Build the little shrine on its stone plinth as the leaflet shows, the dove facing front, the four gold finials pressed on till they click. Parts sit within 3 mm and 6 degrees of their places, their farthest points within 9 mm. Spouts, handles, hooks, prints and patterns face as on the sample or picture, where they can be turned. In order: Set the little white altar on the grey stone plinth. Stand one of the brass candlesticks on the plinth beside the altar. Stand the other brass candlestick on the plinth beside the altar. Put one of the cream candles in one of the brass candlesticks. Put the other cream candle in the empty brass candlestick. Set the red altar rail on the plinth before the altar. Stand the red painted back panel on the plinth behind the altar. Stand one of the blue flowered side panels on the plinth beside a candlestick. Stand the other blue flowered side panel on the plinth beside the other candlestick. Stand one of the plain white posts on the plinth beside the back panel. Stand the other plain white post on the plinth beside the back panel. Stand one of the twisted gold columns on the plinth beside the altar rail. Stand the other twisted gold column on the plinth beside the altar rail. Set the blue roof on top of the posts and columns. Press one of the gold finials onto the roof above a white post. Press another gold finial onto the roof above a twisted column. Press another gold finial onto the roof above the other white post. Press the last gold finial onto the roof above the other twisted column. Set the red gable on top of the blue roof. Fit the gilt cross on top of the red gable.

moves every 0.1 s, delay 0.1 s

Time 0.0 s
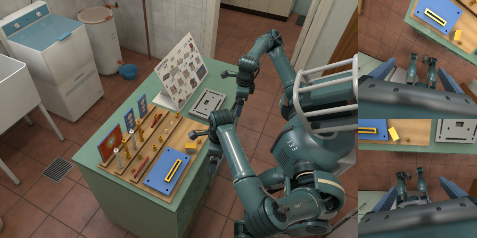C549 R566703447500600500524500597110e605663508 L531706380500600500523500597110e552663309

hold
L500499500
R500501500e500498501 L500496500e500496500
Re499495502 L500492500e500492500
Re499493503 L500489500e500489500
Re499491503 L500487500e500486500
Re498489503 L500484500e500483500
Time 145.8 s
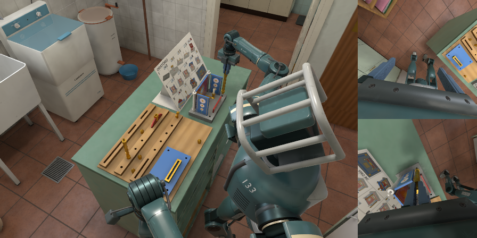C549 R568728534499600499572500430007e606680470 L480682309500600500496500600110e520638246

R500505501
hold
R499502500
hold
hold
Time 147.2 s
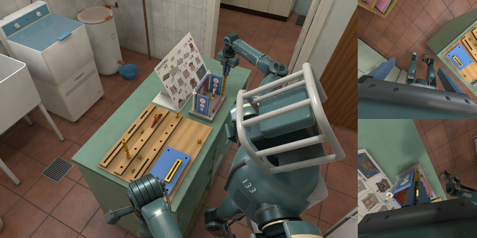C549 R567732534499600499572500430007e606681470 L480682309500600500496500600110e520638246

R500505500
R501506500
R501508501e500506500
R500508500
R500508500
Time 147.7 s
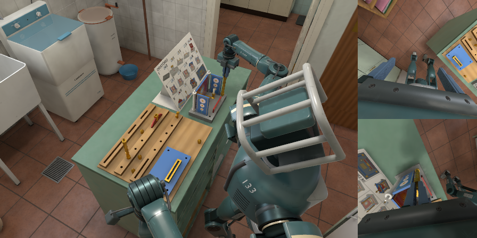C549 R567734534499600499572500430007e606683470 L480682309500600500496500600110e520639246

R500508500
R501508501
R501507501
R500506500
R500505500
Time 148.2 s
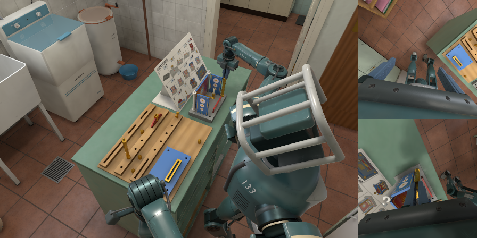C549 R567736534499600500572500430007e606683470 L480682309500600500496500600110e520638247

hold
hold
R501503500
R501501500500500500513
R500500500
R500498500
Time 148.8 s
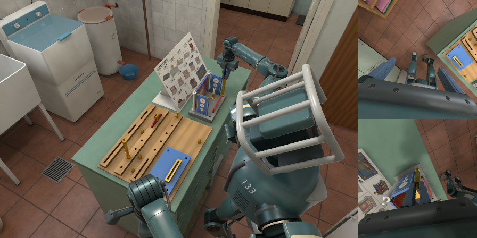C549 R567736534499600500571501430020e607683470 L480682309500600500496500600110e520638246

R500491500
R499485499
R492480493
R482479485
R471485475e500500501
